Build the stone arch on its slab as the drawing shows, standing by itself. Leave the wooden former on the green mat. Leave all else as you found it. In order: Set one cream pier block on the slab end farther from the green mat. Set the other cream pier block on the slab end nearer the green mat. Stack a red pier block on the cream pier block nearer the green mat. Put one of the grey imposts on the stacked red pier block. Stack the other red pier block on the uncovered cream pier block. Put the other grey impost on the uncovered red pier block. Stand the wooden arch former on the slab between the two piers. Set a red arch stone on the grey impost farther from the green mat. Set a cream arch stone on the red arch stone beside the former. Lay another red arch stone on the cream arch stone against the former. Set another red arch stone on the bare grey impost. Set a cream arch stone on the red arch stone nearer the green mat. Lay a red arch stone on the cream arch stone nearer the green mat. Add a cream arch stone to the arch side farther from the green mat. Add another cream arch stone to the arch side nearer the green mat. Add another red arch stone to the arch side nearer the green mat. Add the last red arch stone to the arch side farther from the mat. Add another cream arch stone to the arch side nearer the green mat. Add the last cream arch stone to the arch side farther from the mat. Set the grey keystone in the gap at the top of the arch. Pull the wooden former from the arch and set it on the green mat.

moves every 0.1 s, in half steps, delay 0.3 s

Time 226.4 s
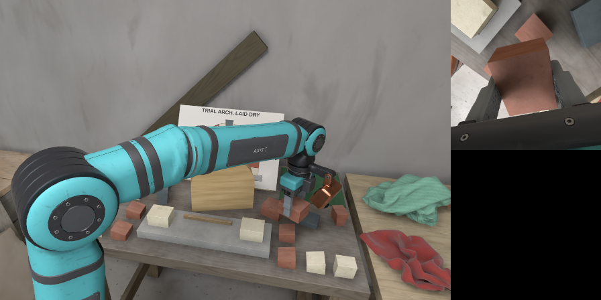C528 R543640420500600500564500577056

R418558504500436500500
R451558502501454502500
R475540500501472502500
R489520499
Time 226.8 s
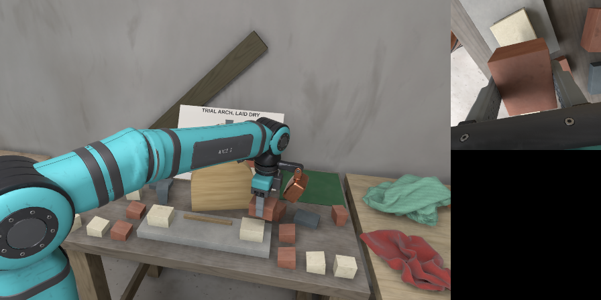C528 R524645421501600500531500595056

hold
hold
hold
hold
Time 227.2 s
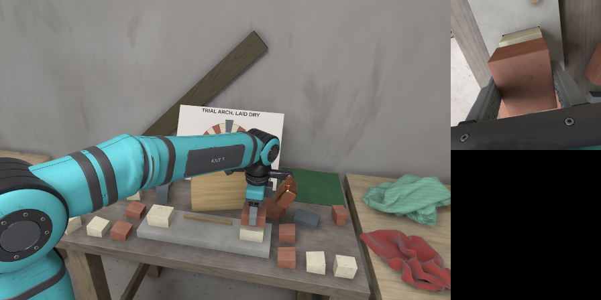C528 R521651421500600500519500598056

R498504498
R498512498
R496518499
R498516498
R497510496
R498504498
